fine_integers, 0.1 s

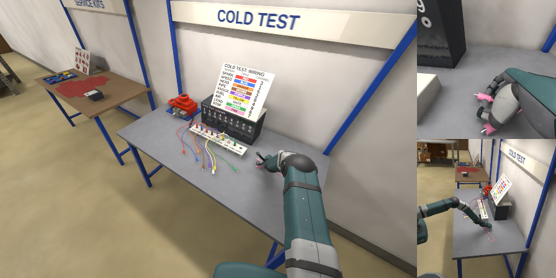R 788 55 2, 30 48 -82, 79 -61 -7, 2, tips 18 34 106, 19 57 108, 7 43 66. Base. Head 15 43. Camera 20 195 864, 71 19 -68, 27 -96 0
78840,5537,212,-24603,-11699,-7131,159,1777,3388,10618,1915,5748,10785,666,4346,6577,0,0,0,2687,7496

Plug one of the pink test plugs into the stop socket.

78837,5546,1240,-24593,-11701,-7125,0,1862,3991,10231,1966,5123,10500,666,4346,6319,0,0,3,2689,7503
